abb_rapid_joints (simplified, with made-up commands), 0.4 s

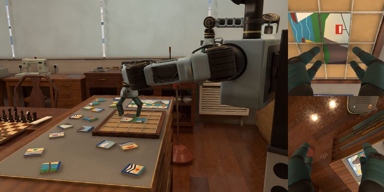R joints -5 120 14 100 -59 92 106, 412 -412 265, 0 0 -100, 0 100 0, 112, tips 19 -66 131, 19 66 131, -19 66 131, -19 -66 131. L joints 79 18 -81 63 -102 90 74, 576 105 44, 0 0 -100, 87 50 0, 70, tips 19 44 131, 19 -42 131, -19 -42 131, -19 42 131. Torso joints 702. Base. Camera -234 952 397, 63 -74 -22, -77 -64 -2
T_ROB_R: MoveAbsJ [-5.2,120.3,14.1,99.8,-58.9,92.0,105.6], v10, fine, tool0;
T_ROB_R: g_MoveTo 111.7;
T_ROB_R: Set_thumb [18.6,-65.8,131.2];
T_ROB_R: Set_index [18.6,65.7,131.2];
T_ROB_R: Set_middle [-18.6,65.7,131.2];
T_ROB_R: Set_ring [-18.6,-65.7,131.2];
T_ROB_L: MoveAbsJ [78.7,18.4,-81.0,63.1,-102.1,89.8,73.6], v10, fine, tool0;
T_ROB_L: g_MoveTo 69.8;
T_ROB_L: Set_thumb [18.8,43.5,130.7];
T_ROB_L: Set_index [18.6,-42.5,131.0];
T_ROB_L: Set_middle [-18.6,-42.4,131.0];
T_ROB_L: Set_ring [-18.6,42.4,131.0];
Set_torso [702.4];
Set_base [0.0,0.0,0.0];

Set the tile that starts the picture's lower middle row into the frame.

T_ROB_L: MoveAbsJ [79.6,18.4,-81.4,62.8,-101.0,89.8,54.6], v20, fine, tool0;
T_ROB_L: g_MoveTo 76.0;
T_ROB_L: Set_thumb [18.8,46.5,130.5];
T_ROB_L: Set_index [18.6,-46.1,130.8];
T_ROB_L: Set_middle [-18.6,-45.9,130.9];
T_ROB_L: Set_ring [-18.6,46.3,130.8];
Set_base [0.0,-0.1,0.0];
